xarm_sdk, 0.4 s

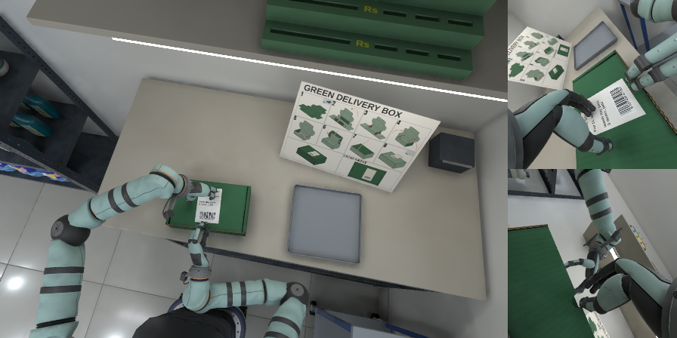R 495 -8 946, 93 -8 -35, 36 35 87, 15, tips 10 24 105, 17 52 106, 4 52 105. L 582 27 944, -7 14 -99, -42 89 16, 53, tips 13 -6 105, 18 -73 105, 3 -71 105. Base. Camera 387 -180 1861, 34 6 -94, 19 -98 1
right.set_servo_cartesian([494.8, -7.8, 946.3, 112.2, 20.8, 93.2])
right.set_gripper_position(160)
right.move_thumb(10.4, 24.4, 104.8)
right.move_index(17.3, 52.3, 105.8)
right.move_middle(3.8, 52.2, 105.2)
left.set_servo_cartesian([581.9, 27.5, 943.7, 170.9, -0.3, -154.9])
left.set_gripper_position(560)
left.move_thumb(12.8, -6.3, 104.8)
left.move_index(17.8, -72.6, 105.1)
left.move_middle(3.3, -71.4, 105.0)
base.move(0.0, 0.0, 0.0)

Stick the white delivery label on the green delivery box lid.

right.set_servo_cartesian([477.4, -30.7, 957.5, 112.2, 20.8, 93.2])
right.set_gripper_position(149)
right.move_thumb(12.0, 25.6, 104.8)
right.move_index(17.3, 52.2, 105.8)
right.move_middle(4.1, 51.8, 105.2)
left.set_servo_cartesian([561.9, 28.3, 950.9, 170.3, -0.6, -154.8])
left.set_gripper_position(591)
left.move_thumb(12.9, -6.2, 104.7)
left.move_index(17.7, -72.4, 105.1)
left.move_middle(3.2, -77.5, 106.9)
base.move(-0.1, 0.1, 0.0)
